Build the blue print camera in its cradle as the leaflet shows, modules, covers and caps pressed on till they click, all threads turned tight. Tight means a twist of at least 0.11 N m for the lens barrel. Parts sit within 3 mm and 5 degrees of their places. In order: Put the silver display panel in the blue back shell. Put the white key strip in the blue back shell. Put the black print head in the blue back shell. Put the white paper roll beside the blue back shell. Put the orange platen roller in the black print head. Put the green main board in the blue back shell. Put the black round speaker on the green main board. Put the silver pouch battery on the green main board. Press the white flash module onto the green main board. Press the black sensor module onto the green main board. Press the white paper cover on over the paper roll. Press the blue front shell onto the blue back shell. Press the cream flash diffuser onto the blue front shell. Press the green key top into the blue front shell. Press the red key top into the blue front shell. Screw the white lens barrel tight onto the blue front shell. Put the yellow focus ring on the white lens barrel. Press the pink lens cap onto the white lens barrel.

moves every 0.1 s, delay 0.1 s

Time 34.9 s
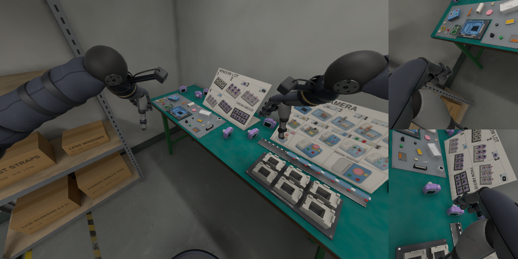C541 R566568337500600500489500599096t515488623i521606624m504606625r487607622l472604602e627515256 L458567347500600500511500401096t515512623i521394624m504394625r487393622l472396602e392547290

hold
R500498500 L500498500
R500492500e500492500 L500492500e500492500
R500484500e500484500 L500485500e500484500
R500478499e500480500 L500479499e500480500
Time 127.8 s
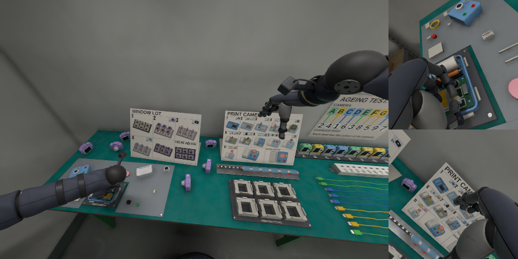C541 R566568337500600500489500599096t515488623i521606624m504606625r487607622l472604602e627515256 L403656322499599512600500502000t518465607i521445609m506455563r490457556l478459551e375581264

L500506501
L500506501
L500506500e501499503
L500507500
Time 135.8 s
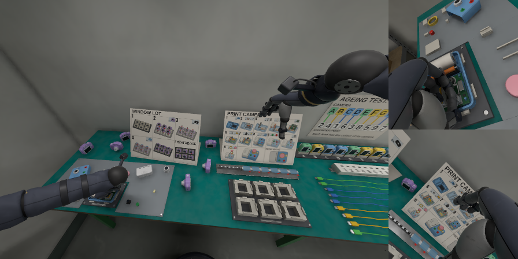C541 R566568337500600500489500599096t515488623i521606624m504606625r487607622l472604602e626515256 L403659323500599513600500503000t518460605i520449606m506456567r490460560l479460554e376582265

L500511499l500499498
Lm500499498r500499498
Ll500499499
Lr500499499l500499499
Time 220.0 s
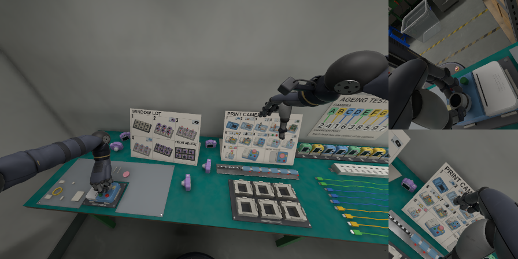C541 R566568337500600500489500599096t515488623i521606624m504606625r487607622l472604602e627515256 L398648323500600500496500600020t516471624i525436626m506437625r490457556l478458551e382568280

Lt500502500i500499500m500498500
Lt500503500i501498500m500497500
L500499501500492501500t500504500i500497500m500497500
L500498500500481501500t500506500i500492499m500493500r500501502l500501501
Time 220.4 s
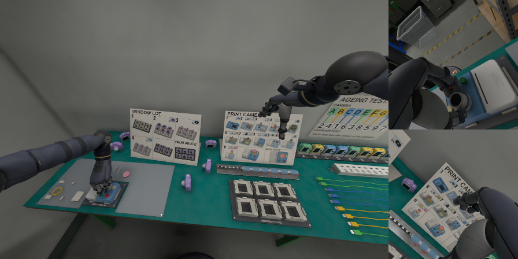C541 R566568337500600500489500599096t515488623i521606624m504606625r487607622l472604602e627515256 L399647323500600500497500600026t517474624i525433626m506433626r490457556l478458551e383567281

R499500500 L499498499500468500500t499505500i499492499r500502506l501502505
L499498499500456499500i499495499r500501505l500502503e488501485
L499499499500450499500i499499500r500501503l501502506
L499499499500448500500i499501500r500502504
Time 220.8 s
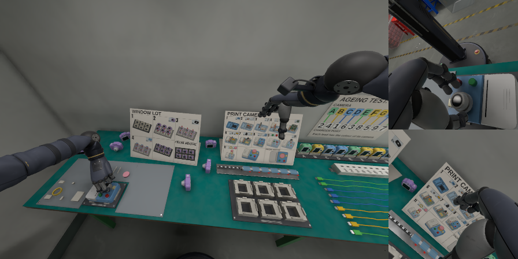C541 R566568337500600500489500599096t515488623i521606624m504606625r487607622l472604602e627515256 L399646323500600500445500584038t516479624i524426625m506427625r490459561l478460554e380568277

L500499499500448500500t499500500l501501504
L500499499501448500500e478495461
L500500499501448500500r500500502
L500500499501448499500l500500501
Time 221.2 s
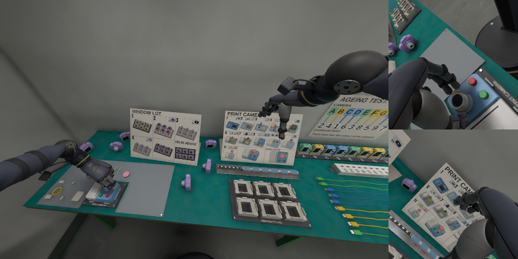C541 R566568337500600500489500599096t515488623i521606624m504606625r487607622l472604602e627515256 L398646323499600500402499519038t515479624i524427625m506427625r490461564l479461559e371568263

L500500499501448499500r500499501
L500499499501449500500r500499501e488488462
R501500500 L501500499501456500500
L502499499501466500500
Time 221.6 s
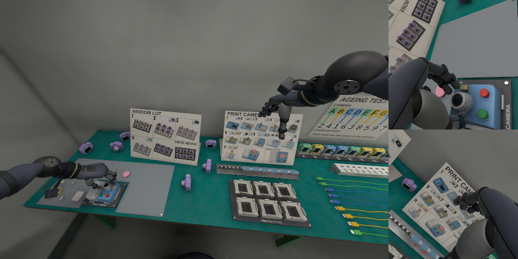C541 R566568337500600500489500599096t515488623i521606624m504606625r487607622l472604602e627514256 L398646323499600499417499445038t515479624i524427625m506427625r490460566l479461560e365564245

L501500499500472500500
L500500500500473500500
L501500500501474500500
R499500500 L501500499501475500500
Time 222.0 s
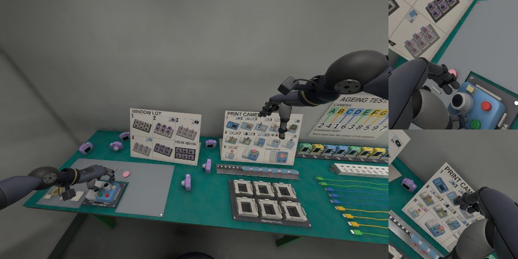C541 R566568337500600500489500599096t515488623i521606624m504606625r487607622l472604602e627515256 L398646323499600499448499414038t515479624i524427625m506427625r490460566l479461560e363561237

L500499499500476500500
L501500500500477499500
R501500500 L501501500500475500500
L500500501500470500500
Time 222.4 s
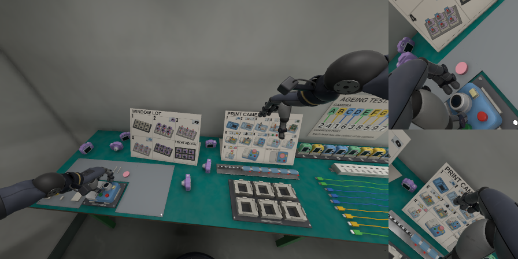C541 R566568337500600500489500599096t515488623i521606624m504606625r487607622l472604602e627514256 L399646322500600500482500402038t515479624i524427625m506427625r490460566l479461560e363561235

L500499501500468500500
L500499501500464500500
L500500501500456501500
L501500501500450501500e508511537
